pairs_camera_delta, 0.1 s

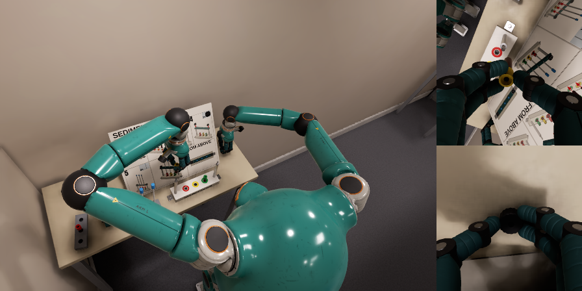R 22 8 1288, -14 60 79, 42 76 -50, 17, tips 0 -17 145, 12 16 146, -12 17 147. L -151 66 950, -15 59 79, -81 -53 24, 6, tips 0 12 145, 12 -9 146, -12 -13 146. Base. Camera 1888, 14 -60 -79

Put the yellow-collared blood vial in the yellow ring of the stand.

R: position x=+0 y=-1 z=-1 rotation rx=+0.1 ry=-0.1 rz=+0.1 grip=-15 thumb thumb_x=+0 thumb_y=+9 thumb_z=-3 index index_x=+0 index_y=-7 index_z=-3 middle middle_x=+0 middle_y=-7 middle_z=-3 | L: position x=+55 y=+0 z=+16 rotation rx=-0.6 ry=+2.8 rz=+2.9 grip=-6 thumb thumb_x=+0 thumb_y=-5 thumb_z=-2 index index_x=+0 index_y=+3 index_z=-1 middle middle_x=+0 middle_y=+6 middle_z=-2 | base forward=+0 left=+0 turn_left=+0.0
